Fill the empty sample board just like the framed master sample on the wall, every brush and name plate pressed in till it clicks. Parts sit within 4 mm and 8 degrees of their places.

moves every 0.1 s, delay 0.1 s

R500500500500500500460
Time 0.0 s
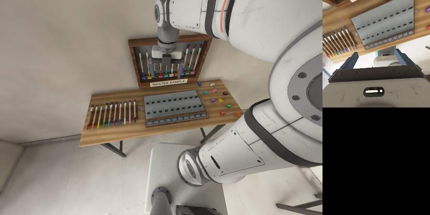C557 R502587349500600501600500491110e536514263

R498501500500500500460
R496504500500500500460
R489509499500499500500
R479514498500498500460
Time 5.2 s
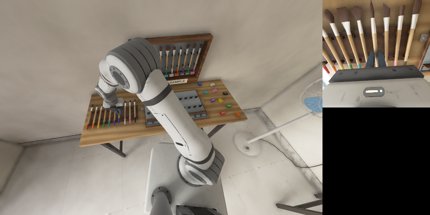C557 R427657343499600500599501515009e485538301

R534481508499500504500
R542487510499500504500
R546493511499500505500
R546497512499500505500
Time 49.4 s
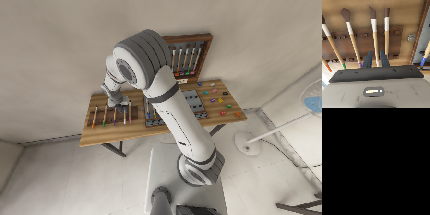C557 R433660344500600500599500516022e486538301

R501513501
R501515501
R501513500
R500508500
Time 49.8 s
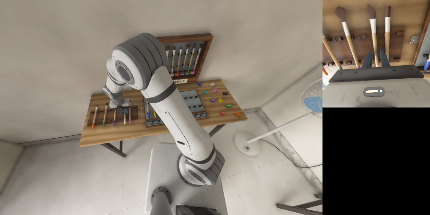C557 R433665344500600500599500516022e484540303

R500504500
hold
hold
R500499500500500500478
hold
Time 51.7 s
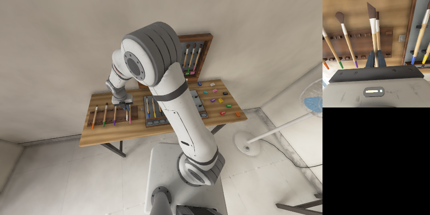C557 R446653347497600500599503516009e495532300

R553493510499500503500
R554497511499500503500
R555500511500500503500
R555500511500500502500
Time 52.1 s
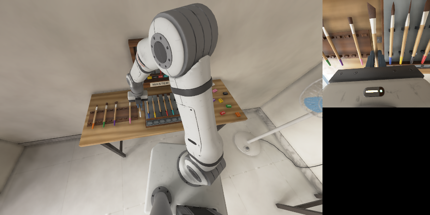C557 R469652351492600499598508516009e509526299

R554500511500500502500
R554500511499500503500
R555500512499501503500
R555500512500501503500
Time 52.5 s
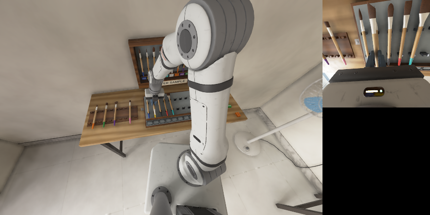C557 R491652356487599498598513515009e520524300

R554501511500500502500
R553503511500500502500
R552506511500500502500
R550508511500500503500
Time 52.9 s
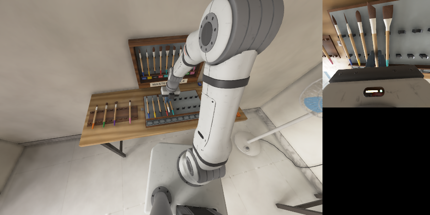C557 R514654361483598498597517515009e530524303

R540508509
R528508506500500501500
R514507503
R505505501
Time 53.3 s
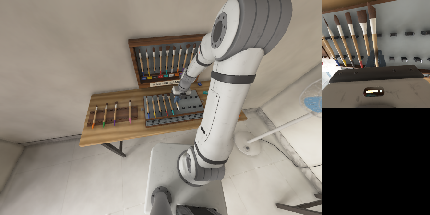C557 R524657363481598497597519516009e536526307

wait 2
R500500500
hold
R500501500
R501505499
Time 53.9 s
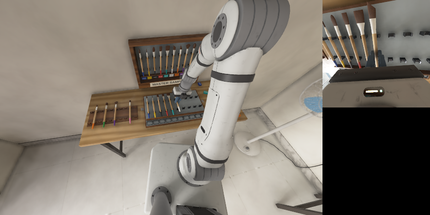C557 R524657363481598497597519516009e536526307

R501510497
R501512497
R501512498
R500510499
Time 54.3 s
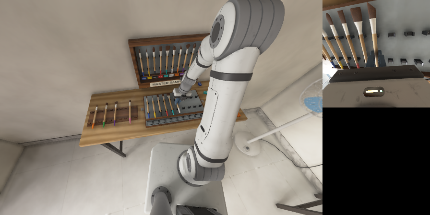C557 R524661362481598497597519516009e536528311

R500508499
R500507500
R500507500
hold
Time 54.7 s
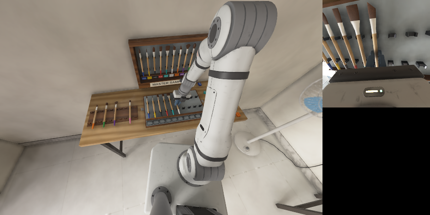C557 R524664362481598498597519516009e536528313

hold
R501503500
R501498500
hold
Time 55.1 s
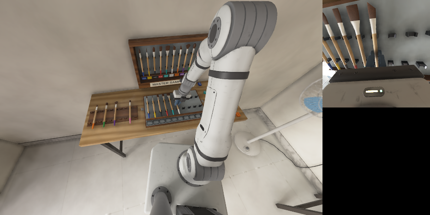C557 R524663362481598497597519516009e536528312

R501497500
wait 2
R501499500
R500500500500500500513
hold
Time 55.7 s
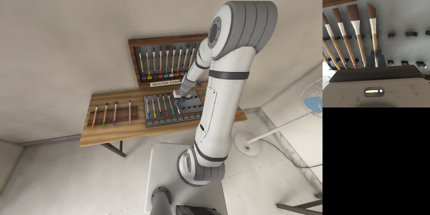C557 R524663362481598497597519515009e536528312

hold
hold
hold
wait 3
R500496500
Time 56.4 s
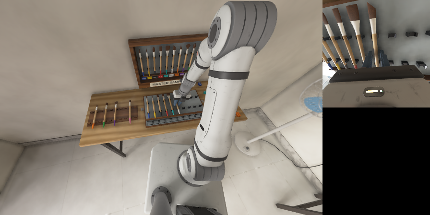C557 R524664362481598497597519516022e536528312

R500492500
R499487500
R495483499
R484481497500499499500
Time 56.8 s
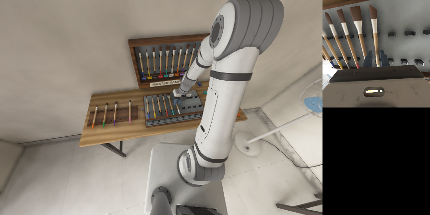C557 R523658362481598497597519516022e536526308

R472481495
R459485492500500498500
R450490491
R445495490500500498500
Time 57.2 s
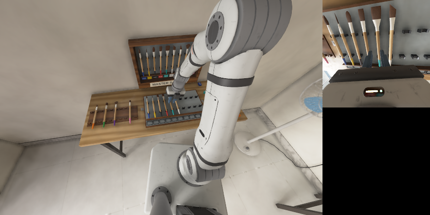C557 R505652359484599498597516516022e529523302

R444498490500500498500
R444500490500500498500
R443500489
R443500489500500499500
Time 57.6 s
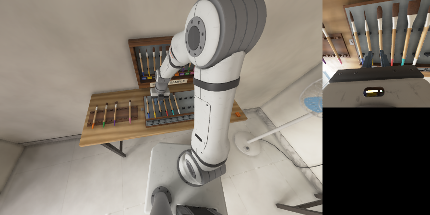C557 R481652354487599498598513516022e518524300

R443500490500500498500
R443500490500500498500
R443501490500500499500
R444500489500500499500
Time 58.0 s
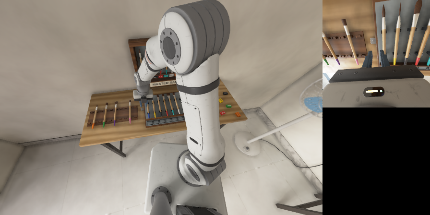C557 R458652350490600498598510516022e507527300

R444500490500500498500
R443500490
R443500490501500499500
R443500490501500498500
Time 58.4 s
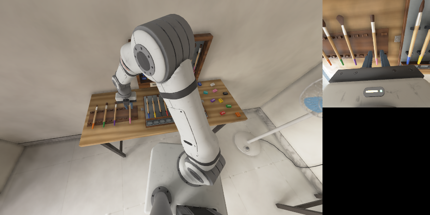C557 R437652346493600499598507516022e494532300

R443500490
R443501490500500499500
R444500490500500499500
R444502490500500498500
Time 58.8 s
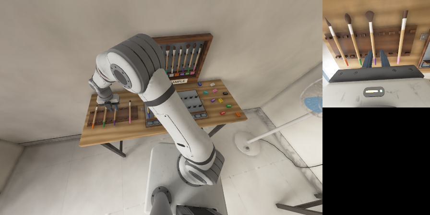C557 R413652342496600499599504516022e480541299

R444505490500500498500
R445508490500500498500
R448510490
R459511492500500499500
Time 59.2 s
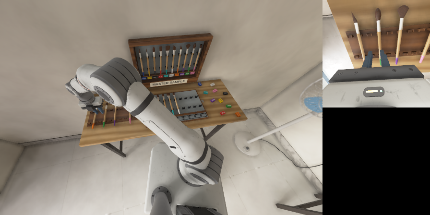C557 R388655337500600499599501516022e465555299

R471511495
R485509498
R494506499
R499503500
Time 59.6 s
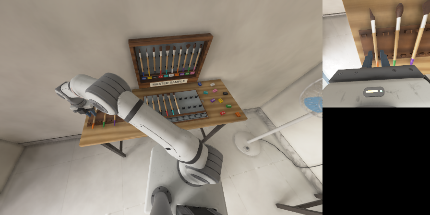C557 R382659336500600499599500515022e459563299

hold
hold
hold
R500504499501500500500
R501508498
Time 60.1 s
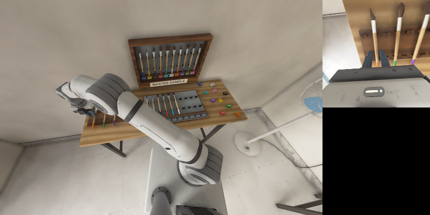C557 R382659336500600500599500515022e459563299

R501513498
R500515499
R500513499
R500508500
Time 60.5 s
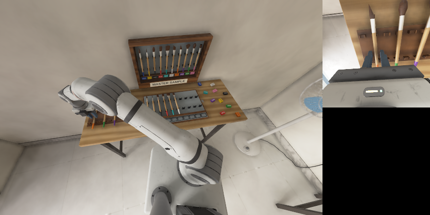C557 R382664335500600500599500516022e458565299

R500504500
hold
R500500500
R501499500500500500478
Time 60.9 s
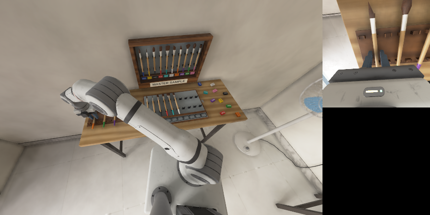C557 R382666335500600500599500516022e458565300

hold
R500500500
hold
hold
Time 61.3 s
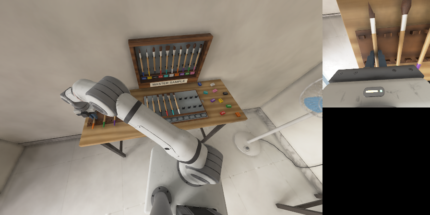C557 R383666335500600500599500516010e458565300

hold
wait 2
R500495500
R500490500
R502483500
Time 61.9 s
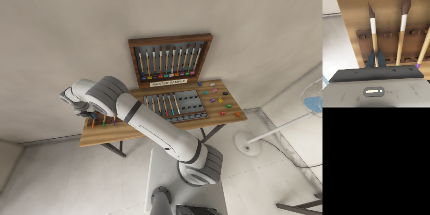C557 R383664335500600500599500516009e458564299

R505479501
R515476503
R528477505500500501500
R541481508
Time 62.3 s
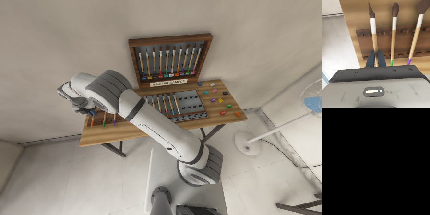C557 R389655336499600500599501516009e464556299

R551487510499500502500
R555494510
R556497510500500501500
R556499510500500501500
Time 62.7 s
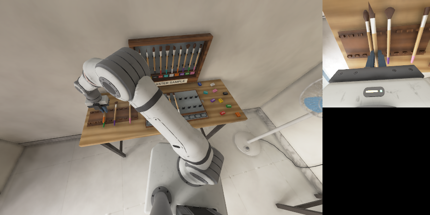C557 R410652341496600500599504516009e478542299

R556500511500500502500
R557500511
R556499511499500501500
R556499510499500502500
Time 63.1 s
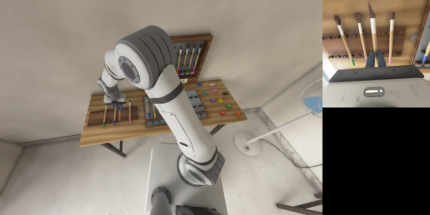C557 R434652345494600499599507516009e492533300

R556500511
R556500510500501501500
R555500511500501501500
R556499511500500502500
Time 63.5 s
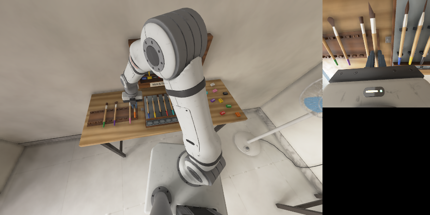C557 R457652350491600499598510515009e505528300

R556499511
R556500510500500501500
R555500510500500502500
R555500511500500502500
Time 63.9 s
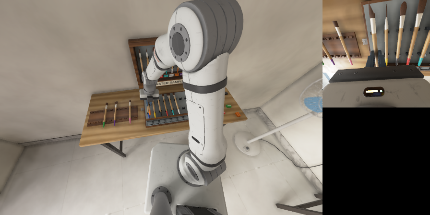C557 R481652354487599498598513516009e517524300

R556500511500500501500
R556500511499500501500
R556500511499500501500
R556501511500500501500
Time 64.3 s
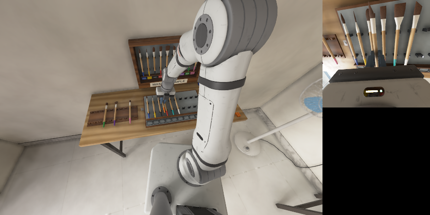C557 R507652359484599497597516516009e527523301

R555503511500500501500
R554506510500500502500
R551508510
R540509509500500501500
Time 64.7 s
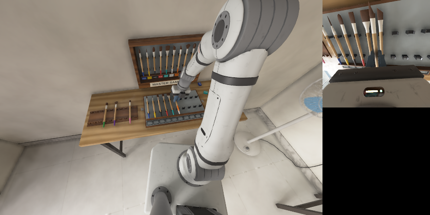C557 R526654363481598497597519516009e537524305

R528509506
R515507504
R506504502
R501502500
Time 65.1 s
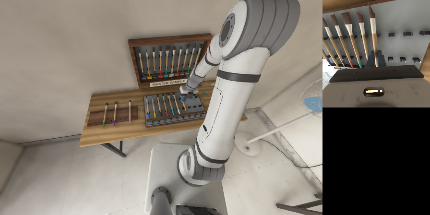C557 R534657365481598497597519516009e541526308

hold
hold
hold
R500505499
R500511497
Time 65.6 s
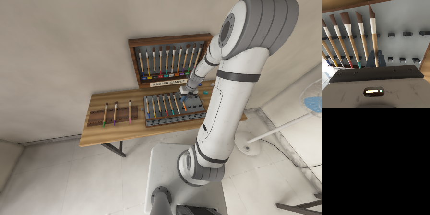C557 R534658364481598497597519516009e541527309

R500513497
R500512498
R500510499
R500508499
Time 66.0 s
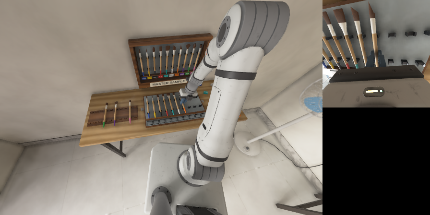C557 R534663364481598497597519516009e541529312

R500507500
R500507499
hold
hold
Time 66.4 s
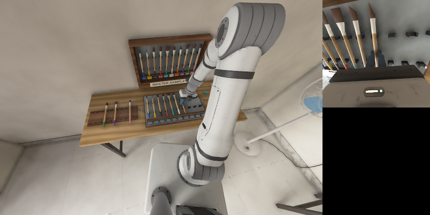C557 R534664364481598498597519516009e541529313

R500502500
R500498500
R499497500
hold
hold
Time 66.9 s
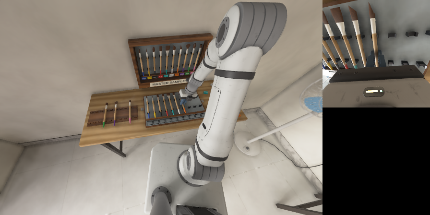C557 R534664363481598497597519516009e541529312

R499498500
R499499500500500500513
R499500500
hold
R500500500
hold
